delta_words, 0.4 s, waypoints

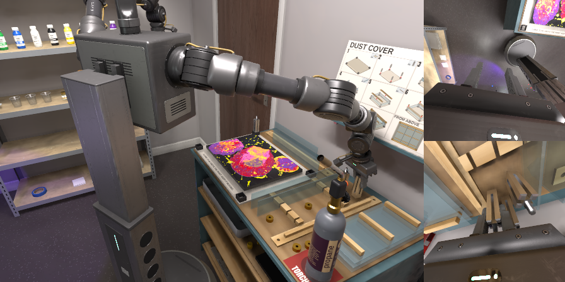R 564 674 854, 25 97 7, -27 0 96, 24. L -265 285 1399, 0 100 0, 30 0 -95, 50. Base. Camera 1588, -2 48 88, 100 3 0

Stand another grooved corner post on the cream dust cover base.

R left 40 up 60 ccw 6 close 9 L left 1 tipaway 0 B500500500
